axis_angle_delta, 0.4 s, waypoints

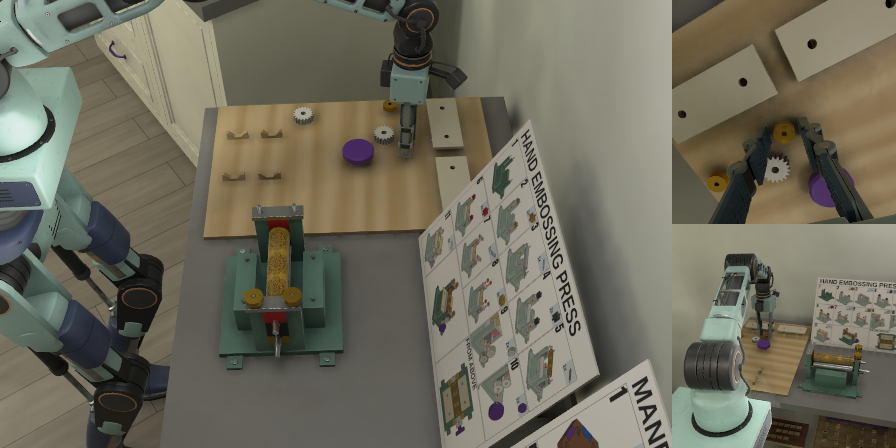R 691 108 37, -1 0 -100, -20 -98 0, 38. Base. Camera 575 -966 1046, -1 65 -76, 100 -2 -3

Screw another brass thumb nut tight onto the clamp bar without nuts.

position: 0.0 0.0 0.0; rotation: 0.42 -0.53 0.74 0.6; gripper: 1.4
base: 0.0 0.0 0.0
